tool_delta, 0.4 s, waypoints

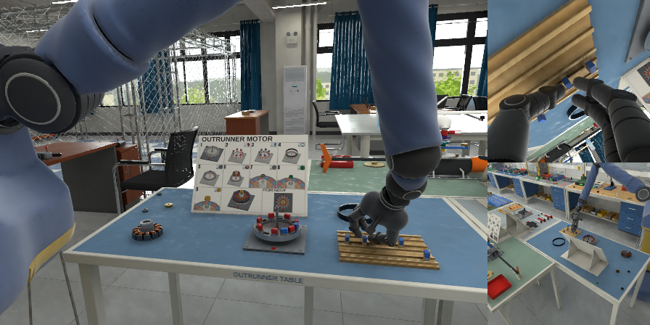R 322 402 818, -2 76 65, -69 -48 54, 10, tips 0 -17 177, 15 16 178, -15 16 178. Base. Camera 441, -1 23 97, 100 4 0

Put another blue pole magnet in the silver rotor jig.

R502498504500500500490t500505500i500497500m500492500 B500500500
